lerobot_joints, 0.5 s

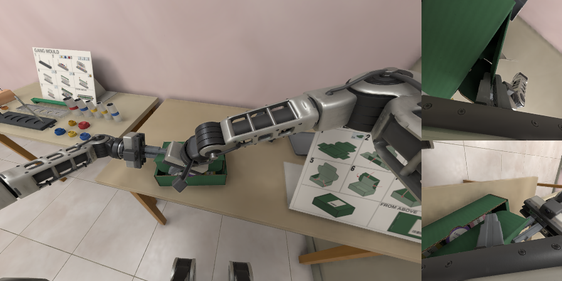R joints 91 11 -108 108 -113 39 107, 354 134 99, 12 57 -81, -6 82 57, 0. L joints 33 59 -54 87 -26 66 -171, 411 173 111, 0 -99 -12, 40 -11 91, 7. Torso joints 405. Base. Head 3 46. Camera 120 4 480, 70 4 -72, 5 -100 0
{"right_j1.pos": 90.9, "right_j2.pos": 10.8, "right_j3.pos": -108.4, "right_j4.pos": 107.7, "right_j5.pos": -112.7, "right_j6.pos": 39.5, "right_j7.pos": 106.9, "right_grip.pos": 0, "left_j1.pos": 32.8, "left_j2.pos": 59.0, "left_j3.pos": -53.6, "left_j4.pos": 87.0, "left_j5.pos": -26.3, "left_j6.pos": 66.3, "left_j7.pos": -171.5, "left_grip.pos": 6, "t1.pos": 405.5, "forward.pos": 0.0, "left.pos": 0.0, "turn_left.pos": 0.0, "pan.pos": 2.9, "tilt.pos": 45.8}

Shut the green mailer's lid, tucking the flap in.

{"right_j1.pos": 91.5, "right_j2.pos": 10.9, "right_j3.pos": -107.5, "right_j4.pos": 109.8, "right_j5.pos": -108.2, "right_j6.pos": 40.0, "right_j7.pos": 105.6, "right_grip.pos": 0, "left_j1.pos": 25.2, "left_j2.pos": 52.6, "left_j3.pos": -40.4, "left_j4.pos": 84.9, "left_j5.pos": -37.6, "left_j6.pos": 72.4, "left_j7.pos": -172.5, "left_grip.pos": 0, "t1.pos": 405.7, "forward.pos": 0.0, "left.pos": 0.0, "turn_left.pos": 0.0, "pan.pos": 3.0, "tilt.pos": 45.7}
